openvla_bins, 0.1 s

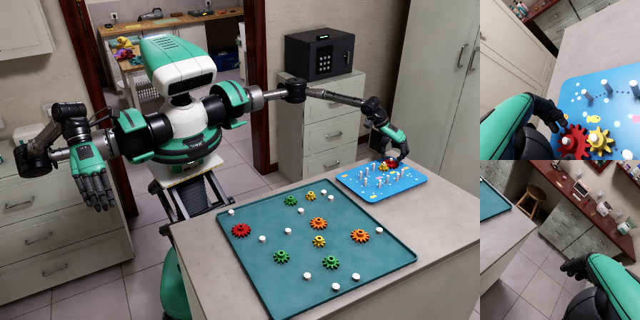R -353 84 901, 7 85 52, 50 43 -76, 96, tips 15 -12 123, 21 106 124, 4 106 125, -13 107 122, -28 104 102. L 594 -12 1353, 9 84 54, -85 -21 47, 36, tips 15 -21 124, 24 -72 125, 6 -72 125, -9 -40 66, -21 -39 59. Base. Camera 1665, -7 -85 -52

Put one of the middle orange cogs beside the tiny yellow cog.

128 128 128 128 128 128 255 128 128 128 128 128 128 128 128 128 128 128 128 128 128 128 121 123 119 128 131 130 97 128 128 128 128 128 128 128 128 128 128 128 128 128 128 128 128 128 128
